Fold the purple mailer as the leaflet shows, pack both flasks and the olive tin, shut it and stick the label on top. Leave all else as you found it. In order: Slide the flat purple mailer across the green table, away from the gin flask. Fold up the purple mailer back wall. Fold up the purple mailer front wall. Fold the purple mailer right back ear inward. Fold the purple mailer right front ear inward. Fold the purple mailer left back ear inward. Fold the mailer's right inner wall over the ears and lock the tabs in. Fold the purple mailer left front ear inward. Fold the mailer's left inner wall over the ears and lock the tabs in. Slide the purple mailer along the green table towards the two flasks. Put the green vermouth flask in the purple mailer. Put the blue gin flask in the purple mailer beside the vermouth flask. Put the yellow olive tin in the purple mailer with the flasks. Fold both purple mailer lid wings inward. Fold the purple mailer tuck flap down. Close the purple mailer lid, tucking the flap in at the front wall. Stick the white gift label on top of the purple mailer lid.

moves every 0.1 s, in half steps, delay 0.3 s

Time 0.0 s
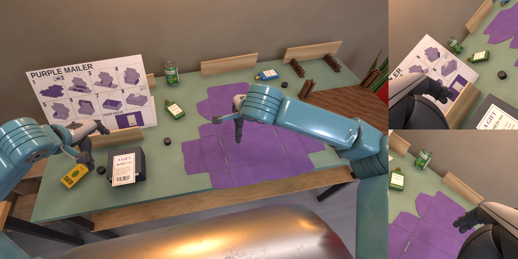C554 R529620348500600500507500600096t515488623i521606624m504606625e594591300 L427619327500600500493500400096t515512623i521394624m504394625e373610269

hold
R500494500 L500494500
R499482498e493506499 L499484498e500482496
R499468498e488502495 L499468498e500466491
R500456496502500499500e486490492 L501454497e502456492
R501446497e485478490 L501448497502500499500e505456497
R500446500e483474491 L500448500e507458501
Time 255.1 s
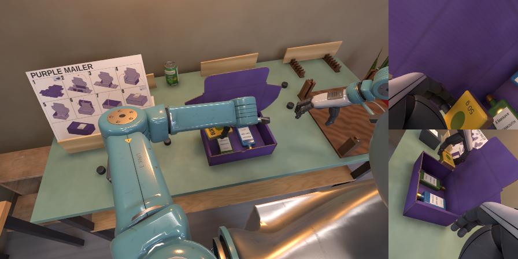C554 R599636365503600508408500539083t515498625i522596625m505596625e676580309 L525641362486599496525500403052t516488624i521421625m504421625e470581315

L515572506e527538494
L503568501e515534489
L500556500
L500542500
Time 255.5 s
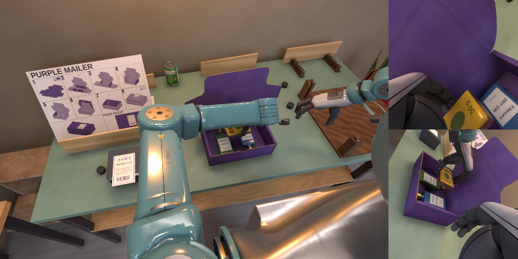C554 R599636365503600508408500539083t515498625i522596625m505596625e676580309 L536651365486599497520500402052t516488624i521421625m504421625e481588316

L498522501
hold
L499500498
hold
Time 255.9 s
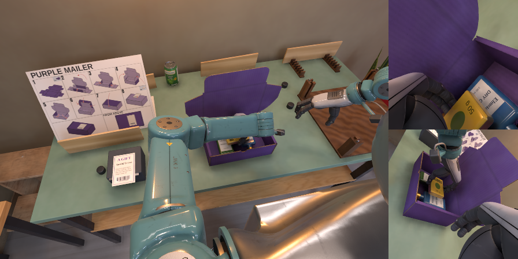C554 R599636365503600508408500539083t515498625i522596625m505596625e676580309 L536662366487599497520500402052t516488624i521421625m504421625e483592315

Lt500484498i499510499m500506499
Lt500495500i500503500m500502500
Lt500501500i500499500m500499500
Lt500501500i500499500m500499500
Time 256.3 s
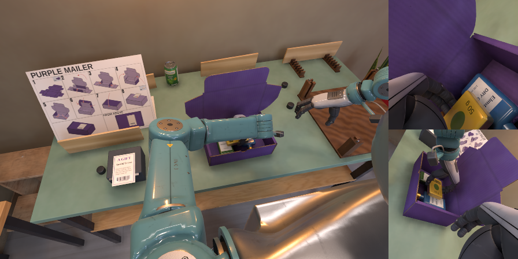C554 R599636365503600508408500539083t515498625i522596625m505596625e676580309 L536663365487599497520500402053t516488624i521421625m504421625e483592315

Lt500501500i500498500m500498500
Lt500502500i500498500m500498500
Lt500505500i500494500m500494500
Lt500510500i500489500m500489500
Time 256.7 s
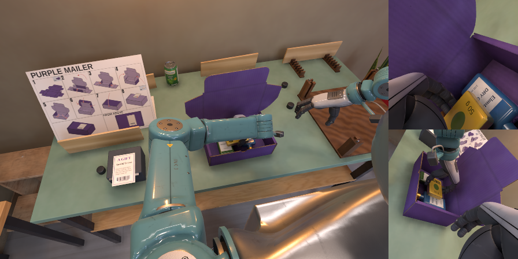C554 R599636365503600508408500539083t515498625i522596625m505596625e676580309 L536663365487599497520500402057t516491624i521419625m504419625e483592315

Lt500510500i500487500m500487500
hold
hold
hold
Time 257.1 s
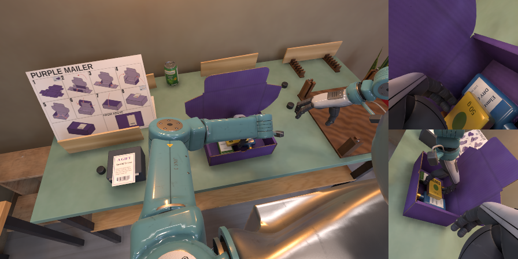C554 R599636365503600508408500539083t515498625i522596625m505596625e676580309 L536662365487599497520500402076t516499624i521408625m504409625e483592315

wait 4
L500494500
L500468500
L497440499
L488424495500506500500e467456511
